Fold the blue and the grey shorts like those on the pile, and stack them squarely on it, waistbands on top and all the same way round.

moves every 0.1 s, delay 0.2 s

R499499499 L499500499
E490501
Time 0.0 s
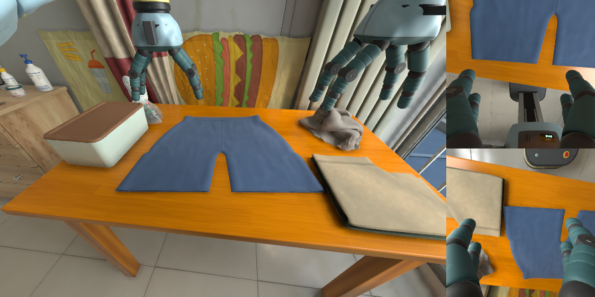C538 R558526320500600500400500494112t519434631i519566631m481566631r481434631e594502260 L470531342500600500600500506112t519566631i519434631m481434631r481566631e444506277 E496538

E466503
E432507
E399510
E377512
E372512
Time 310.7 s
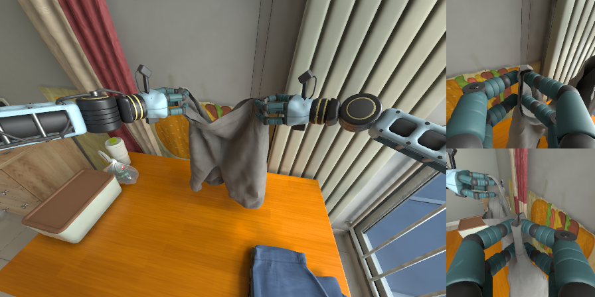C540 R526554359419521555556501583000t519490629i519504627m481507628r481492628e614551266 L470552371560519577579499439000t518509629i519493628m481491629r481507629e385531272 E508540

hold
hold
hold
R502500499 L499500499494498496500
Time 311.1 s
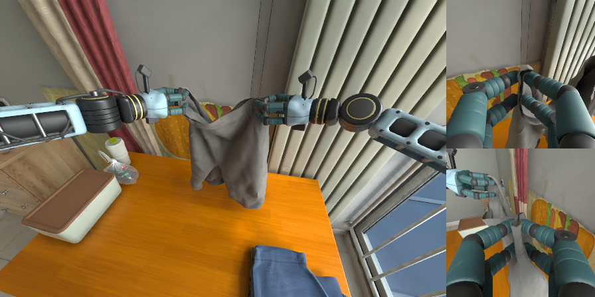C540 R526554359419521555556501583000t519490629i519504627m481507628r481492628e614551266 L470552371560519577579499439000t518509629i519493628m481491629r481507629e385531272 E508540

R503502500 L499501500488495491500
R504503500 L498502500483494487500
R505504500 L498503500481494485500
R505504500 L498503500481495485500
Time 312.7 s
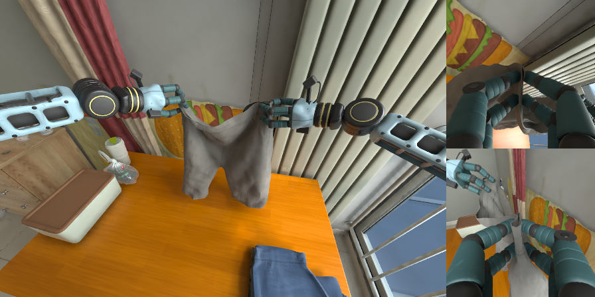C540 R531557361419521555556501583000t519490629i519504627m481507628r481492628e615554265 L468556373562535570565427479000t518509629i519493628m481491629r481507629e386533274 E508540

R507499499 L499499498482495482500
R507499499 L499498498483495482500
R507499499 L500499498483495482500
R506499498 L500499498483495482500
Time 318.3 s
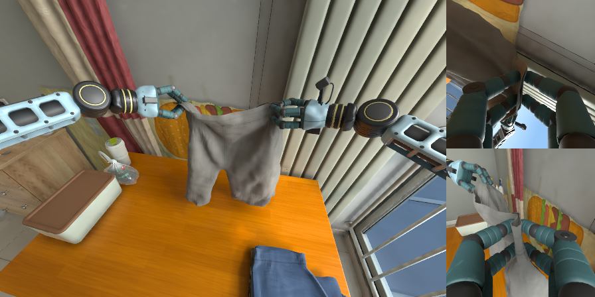C540 R538558361419521555556501583000t519490629i519504627m481507628r481492628e617556263 L468557373575530558496414550000t518509629i519493628m481491629r481507629e384542276 E508540

hold
hold
hold
hold
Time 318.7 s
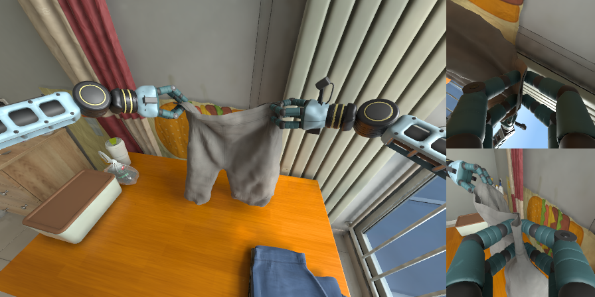C540 R538558361419521555556501583000t519490629i519504627m481507628r481492628e617556263 L468557373575530558496414550000t518509629i519493628m481491629r481507629e384542276 E508540

hold
hold
hold
hold
hold
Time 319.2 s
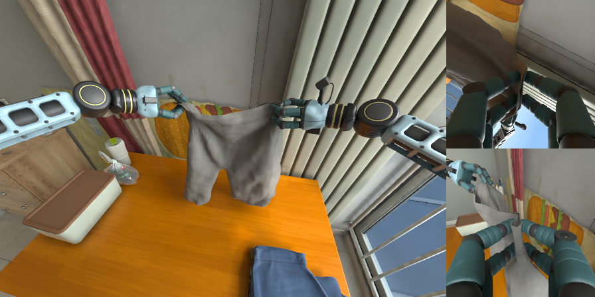C540 R538558361419521555556501583000t519490629i519504627m481507628r481492628e617556263 L468557373575530558496414550000t518509629i519493628m481491629r481507629e384542276 E508540

hold
hold
hold
hold
hold
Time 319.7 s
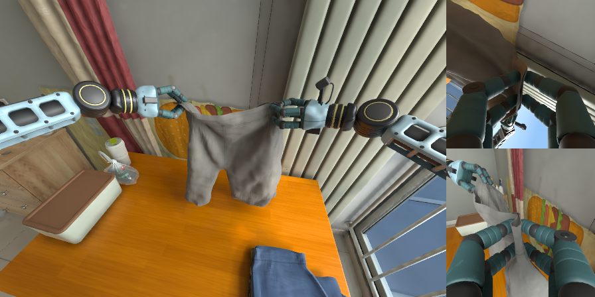C540 R538558361419521555556501583000t519490629i519504627m481507628r481492628e617556263 L468557373575530558496414550000t518509629i519493628m481491629r481507629e384542276 E508540

hold
hold
hold
hold
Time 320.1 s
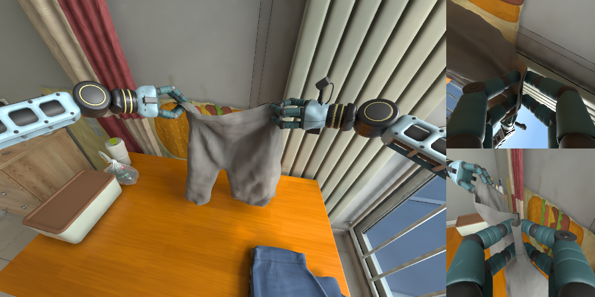C540 R538558361419521555556501583000t519490629i519504627m481507628r481492628e617556263 L468557373575530558496414550000t518509629i519493628m481491629r481507629e384542276 E508540

hold
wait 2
R498498495 L498497498496500504500
R496497493501498500500 L496496498492500508500
R494496491 L494494498488501511500
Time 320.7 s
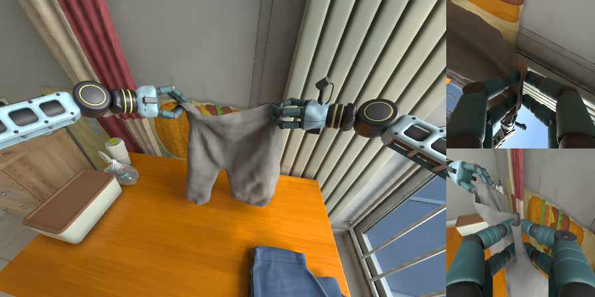C540 R538558361419521555556501583000t519490629i519504627m481507628r481492628e617556263 L468557373575530558496414550000t518509629i519493628m481491629r481507629e384542276 E508540

R494496490500497500500 L493494498486501512500
R494495490500497500500 L493493499486501513500
R494495490500497500500 L492493499486501513500
R493495490500497500500 L492493499486501513500
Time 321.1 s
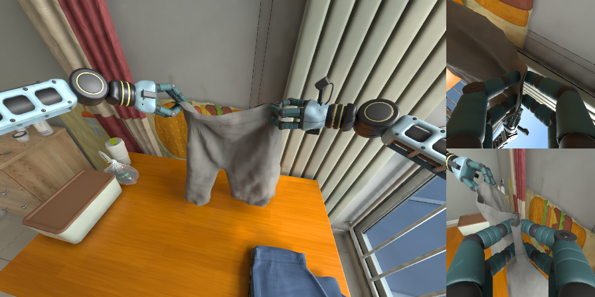C540 R537557360418520553555500584000t519490629i519504627m481507628r481492628e617556262 L466556373573543554504419559000t518509629i519493628m481491629r481507629e386536277 E508540

R493495490500497500500 L492493499486501513500
R493495490500497500500 L492493499486501513500e531468509
R493495490500497500500 L492493499486501514500e533471510
R493495490500497500500 L493493499486501514500e534475511
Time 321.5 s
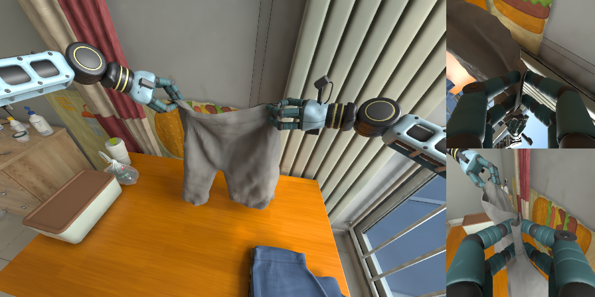C540 R535556357416521551552500585000t519490629i519504627m481507628r481492628e617555262 L464555373566560545515430570000t518509629i519493628m481491629r481507629e392526279 E508540

R493495490500497500500 L493493498486501513500e533481514
R493495490500497500500 L494493498486501513500
R493496490500497500500e499497501 L493494499486501513500e524493513
R493495490501497500500e499496501 L493494499487501513500e534493520
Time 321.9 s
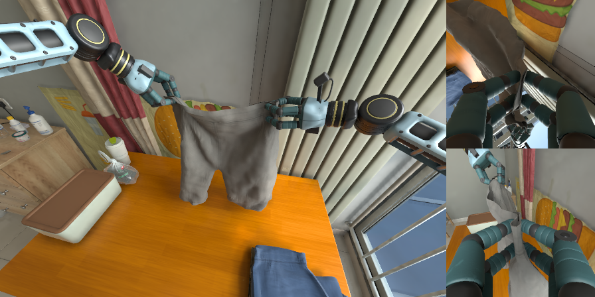C540 R532554354415521548549501587000t519490629i519504627m481507628r481492628e617554262 L461553373557575534525445579000t518509629i519493628m481491630r481507629e402516282 E508540

R493496490501497500500 L493494499486501513500e536497522
R493496490500497500500 L493495499486501513500e539501524
R494496490500497500500 L495494499487501513500e537506525
R496496492 L496496498490501509500
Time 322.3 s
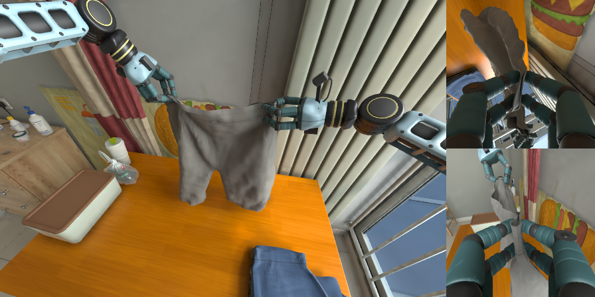C540 R530553352413520546547500588000t519490629i519504627m481507628r481492628e617553262 L458551372546586522533461586000t518509629i519493628m481491630r481507629e411514287 E508540

L498498498
hold
hold
R499499498
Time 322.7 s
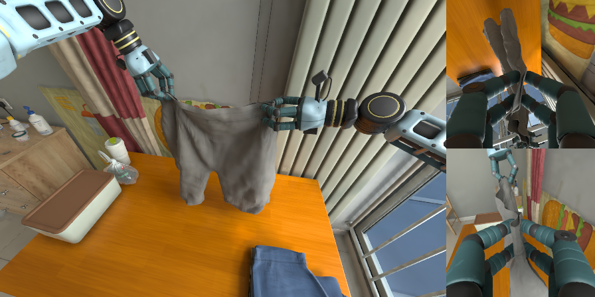C540 R528552349412521544545500589000t519490629i519504627m481507628r481492628e617553261 L457550372537592510537475589000t518509629i519493628m481491630r481507628e420515292 E508540

hold
hold
hold
hold
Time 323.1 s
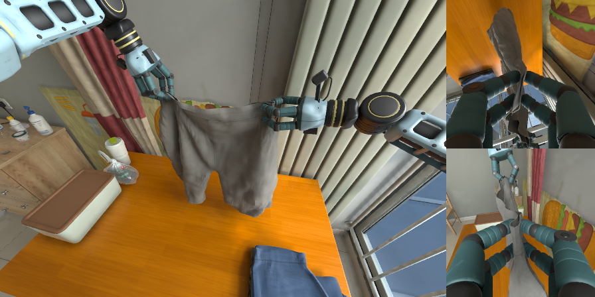C540 R528552349412520543544500590000t519490629i519504627m481507628r481492628e617553261 L457550372536593510537476590000t518509629i519493628m481491630r481507628e421515293 E508540

hold
hold
hold
hold
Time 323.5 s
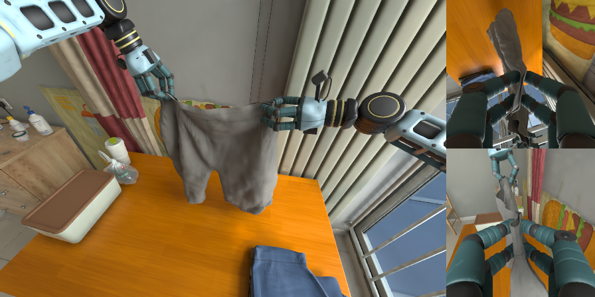C540 R528552349412520543544500590000t519490629i519504627m481507628r481492628e617553261 L457550372536593510537476590000t518509629i519493628m481491630r481507628e420515293 E508540

hold
hold
hold
hold
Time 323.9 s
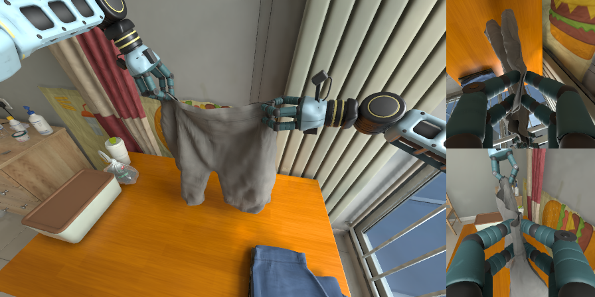C540 R528552349412520543544500590000t519490629i519504627m481507628r481492628e617553261 L457550372536593510537476590000t518509629i519493628m481491630r481507628e420515293 E508540

hold
hold
hold
hold
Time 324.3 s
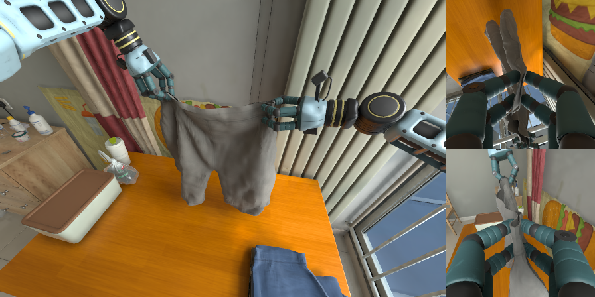C540 R528552349412520543544500590000t519490629i519504627m481507628r481492628e617553261 L457550372536593510537476590000t518509629i519493628m481491630r481507628e420515293 E508540

hold
hold
hold
hold
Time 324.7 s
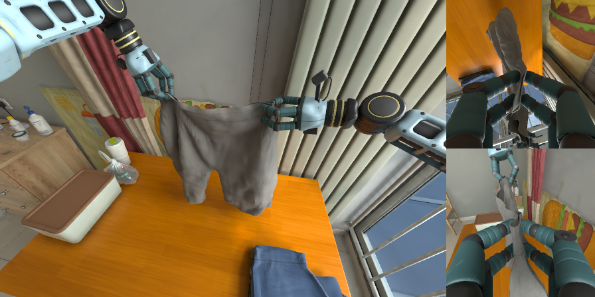C540 R528552349412520543544500590000t519490629i519504627m481507628r481492628e617553261 L457550372536593510537476590000t518509629i519493628m481491630r481507628e420515293 E508540

hold
hold
hold
hold
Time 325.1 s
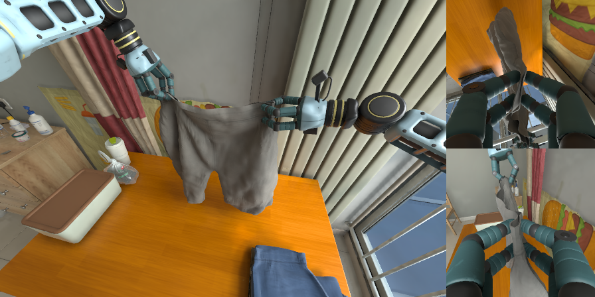C540 R528552349412520543544500590000t519490629i519504627m481507628r481492628e617553261 L457550372536593510537476590000t518509629i519493628m481491630r481507628e420515293 E508540

hold
hold
hold
hold
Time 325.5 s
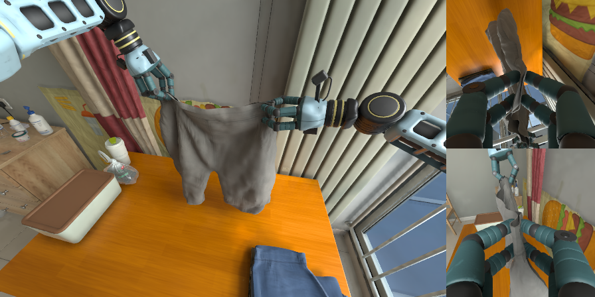C540 R528552349412520543544500590000t519490629i519504627m481507628r481492628e617553261 L457550372536593510537476590000t518509629i519493628m481491630r481507628e420515293 E508540

hold
hold
hold
hold
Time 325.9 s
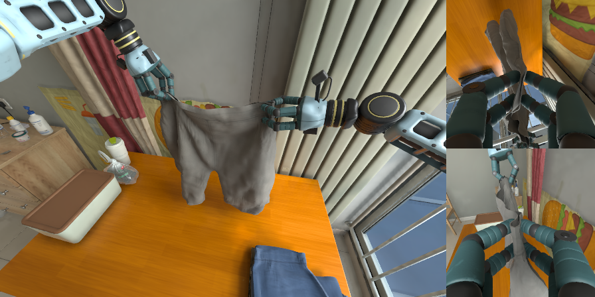C540 R528552349412520543544500590000t519490629i519504627m481507628r481492628e617553261 L457550372536593510537476590000t518509629i519493628m481491630r481507628e420515293 E508540

hold
hold
hold
hold
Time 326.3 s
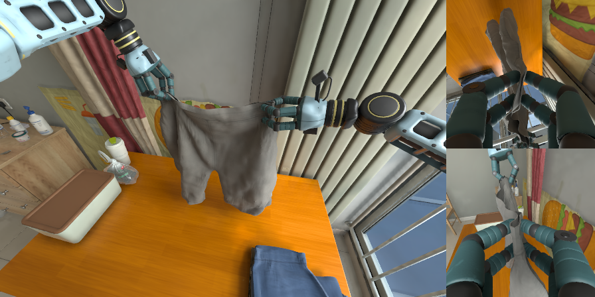C540 R528552349412520543544500590000t519490629i519504627m481507628r481492628e617553261 L457550372536593510537476590000t518509629i519493628m481491630r481507628e420515293 E508540

hold
hold
hold
hold
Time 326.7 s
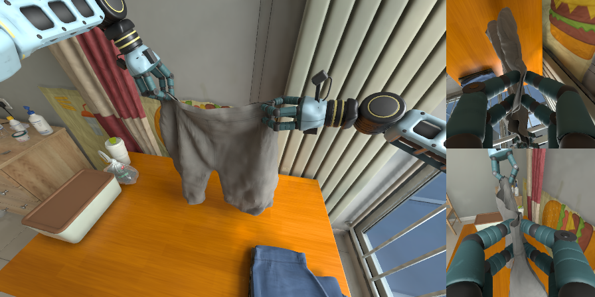C540 R528552349412520543544500590000t519490629i519504627m481507628r481492628e617553261 L457550372536593510537476590000t518509629i519493628m481491630r481507628e420515293 E508540

hold
hold
hold
hold
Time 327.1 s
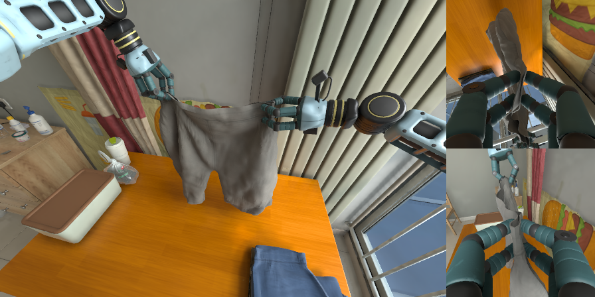C540 R528552349412520543544500590000t519490629i519504627m481507628r481492628e617553261 L457550372536593510537476590000t518509629i519493628m481491630r481507628e420515293 E508540

hold
hold
hold
hold
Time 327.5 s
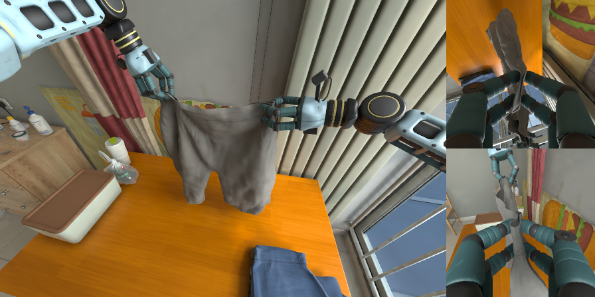C540 R528552349412520543544500590000t519490629i519504627m481507628r481492628e617553261 L457550372536593510537476590000t518509629i519493628m481491630r481507628e420515293 E508540

hold
hold
hold
hold
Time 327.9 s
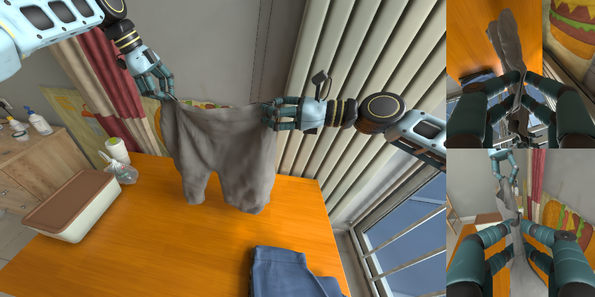C540 R528552349412520543544500590000t519490629i519504627m481507628r481492628e617553261 L457550372536593510537476590000t518509629i519493628m481491630r481507628e420515293 E508540

hold
hold
hold
hold
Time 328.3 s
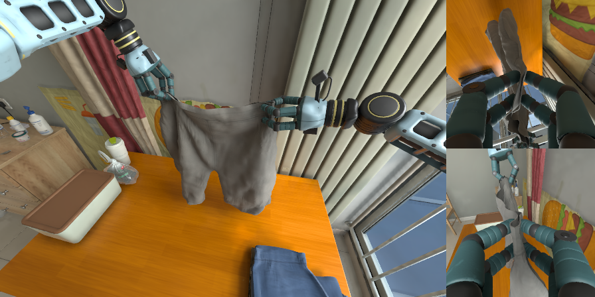C540 R528552349412520543544500590000t519490629i519504627m481507628r481492628e617553261 L457550372536593510537476590000t518509629i519493628m481491630r481507628e420515293 E508540

hold
hold
hold
hold
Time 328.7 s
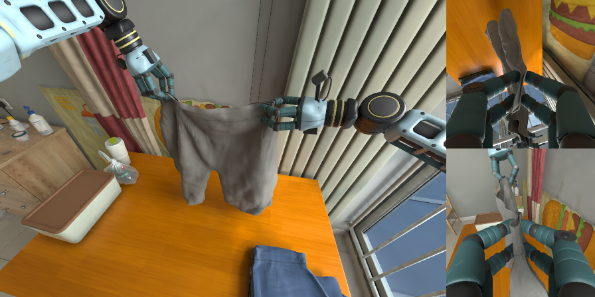C540 R528552349412520543544500590000t519490629i519504627m481507628r481492628e617553261 L457550372536593510537476590000t518509629i519493628m481491630r481507628e420515293 E508540

R501499498500501500500 L498499498504503499500
R501499498500503500500 L496499498507506497500e485506497
R501499498500504500500 L495499497509509496500e478509496
R501499498500505500500 L493500497510510495500e474513496
R501499498500505500500 L493500498511510495500e475514497
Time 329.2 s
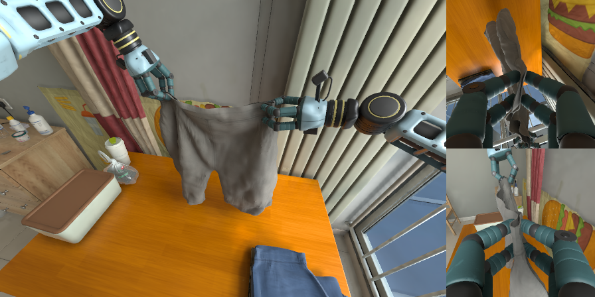C540 R528552349413520544545501589000t519490629i519504627m481507628r481492628e617553261 L456550372537592512539473588000t518509629i519493628m481491630r481507628e419515292 E508540

R502499498500505500500 L493500498511510495500e476516497
R502499498500505500500 L494499498511511495500e477517497
R503499498500505500500 L495499498511511495500e479518498
R503499498501505500500 L494499498511511495500
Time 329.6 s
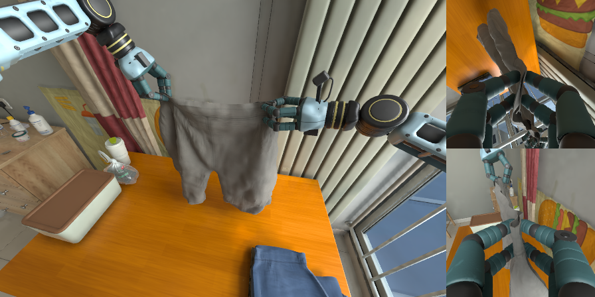C540 R529552349415520549550501587000t519490629i519504627m481507628r481492628e619551259 L455550373543589517547462580000t518509629i519493628m481491630r481507629e410519291 E508540

R502500498500505500500 L494499498510510495500
L496499498508507496500
hold
R501499498
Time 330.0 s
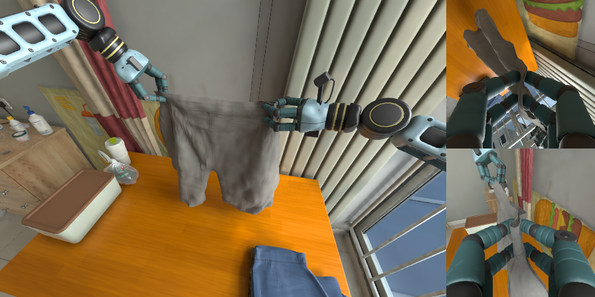C540 R530552350418520553555500584000t519490629i519504627m481507628r481492628e619550258 L453551373550584522553451569000t518509629i519493628m481491630r481507629e404524289 E508540

hold
hold
L499499498
L499499498
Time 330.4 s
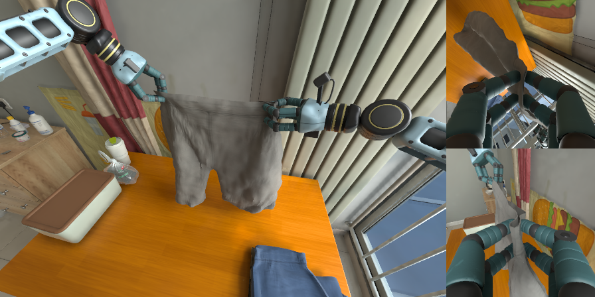C540 R530552350419520555556501583000t519490629i519504627m481507628r481492628e620549257 L453550373552582524554447565000t518509629i519493628m481491630r481507629e402525288 E508540

hold
hold
hold
hold
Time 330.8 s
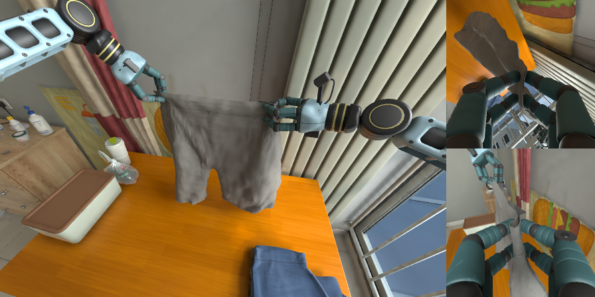C540 R530552350419520555556501583000t519490629i519504627m481507628r481492628e620549257 L453551373552582524554447565000t518509629i519493628m481491630r481507629e402525288 E508540

hold
hold
hold
hold
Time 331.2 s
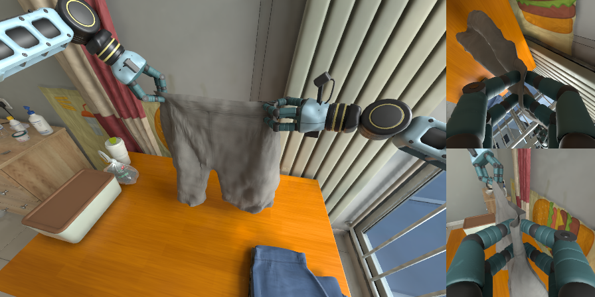C540 R530552350419520555556501583000t519490629i519504627m481507628r481492628e619549257 L453551373552582524554447565000t518509629i519493628m481491630r481507629e402525288 E508540

hold
hold
hold
hold
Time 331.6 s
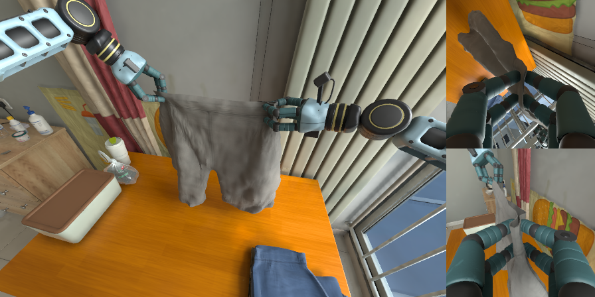C540 R530552350419520555556501583000t519490629i519504627m481507628r481492628e619549257 L453551373552582524554447565000t518509629i519493628m481491630r481507629e402525288 E508540

hold
hold
hold
hold
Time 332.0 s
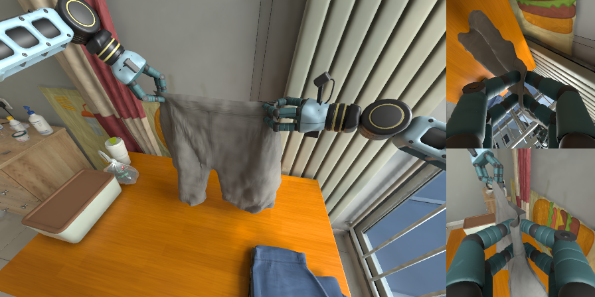C540 R530552350419520555556501583000t519490629i519504627m481507628r481492628e619549257 L453551373552582524554447565000t518509629i519493628m481491630r481507629e402525288 E508540

hold
hold
hold
hold
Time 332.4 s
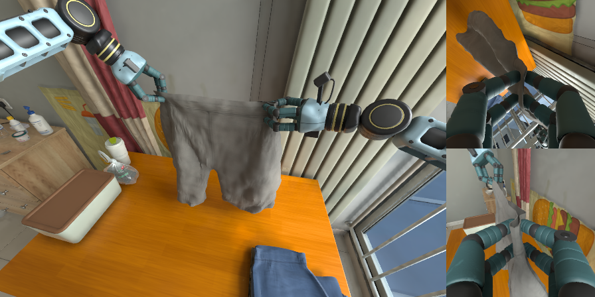C540 R530552350419520555556501583000t519490629i519504627m481507628r481492628e619549257 L453551373552582524554447565000t518509629i519493628m481491630r481507629e402525288 E508540

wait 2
B497503501
B489512502
B479523504
B470534506
